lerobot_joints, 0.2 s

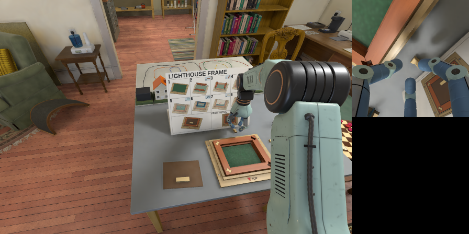R joints 18 38 81 -5 59 -22, 506 -205 60, -12 -9 -99, 99 10 -13, 29, tips 0 -22 147, 19 11 147, -19 11 147. Torso joints 260. Base. Camera 53 197 659, 69 -11 -72, -17 -99 0
{"j1.pos": 18.4, "j2.pos": 38.0, "j3.pos": 80.5, "j4.pos": -4.9, "j5.pos": 58.6, "j6.pos": -21.8, "grip.pos": 20, "thumb_x.pos": 0.0, "thumb_y.pos": -22.2, "thumb_z.pos": 146.9, "index_x.pos": 19.2, "index_y.pos": 11.2, "index_z.pos": 146.6, "middle_x.pos": -19.3, "middle_y.pos": 11.2, "middle_z.pos": 146.7, "t1.pos": 259.7, "forward.pos": 0.0, "left.pos": 0.0, "turn_left.pos": 0.0}

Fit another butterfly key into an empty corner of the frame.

{"j1.pos": 18.6, "j2.pos": 39.4, "j3.pos": 80.5, "j4.pos": -5.0, "j5.pos": 56.6, "j6.pos": -17.7, "grip.pos": 20, "thumb_x.pos": 0.0, "thumb_y.pos": -22.3, "thumb_z.pos": 146.9, "index_x.pos": 19.4, "index_y.pos": 11.2, "index_z.pos": 146.5, "middle_x.pos": -19.5, "middle_y.pos": 11.2, "middle_z.pos": 146.7, "t1.pos": 259.7, "forward.pos": 0.0, "left.pos": -0.1, "turn_left.pos": 0.0}
